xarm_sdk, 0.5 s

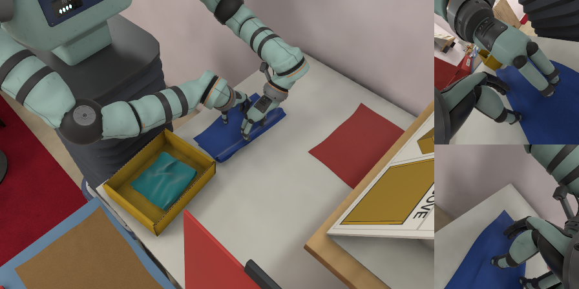R 376 185 31, 0 0 -100, 13 99 0, 50, tips 12 8 105, 18 70 105, 3 71 105. L 449 182 31, 0 0 -100, 7 100 0, 49, tips 12 -8 105, 18 -70 105, 3 -70 106. Base. Camera 773 -317 780, -40 43 -81, 74 67 -1
right.set_servo_cartesian([375.9, 185.3, 30.9, -179.9, 0.0, 172.5])
right.set_gripper_position(525)
right.move_thumb(12.2, 8.1, 104.6)
right.move_index(18.2, 70.3, 105.4)
right.move_middle(3.4, 70.7, 105.3)
left.set_servo_cartesian([449.3, 182.5, 30.5, -179.8, 0.1, 176.3])
left.set_gripper_position(520)
left.move_thumb(12.1, -8.4, 104.7)
left.move_index(17.9, -70.3, 105.4)
left.move_middle(3.2, -70.3, 105.5)
base.move(0.0, 0.0, 0.0)

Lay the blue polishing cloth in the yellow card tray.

right.set_servo_cartesian([376.3, 184.9, 26.6, -180.0, 0.0, 172.5])
right.set_gripper_position(527)
right.move_thumb(12.3, 7.9, 104.6)
right.move_index(18.1, 70.5, 105.4)
right.move_middle(3.4, 70.9, 105.3)
left.set_servo_cartesian([448.9, 182.4, 26.3, -179.8, 0.1, 176.3])
left.set_gripper_position(519)
left.move_thumb(12.2, -8.1, 104.7)
left.move_index(17.9, -70.1, 105.4)
left.move_middle(3.2, -70.5, 105.5)
base.move(0.2, 0.0, 0.0)
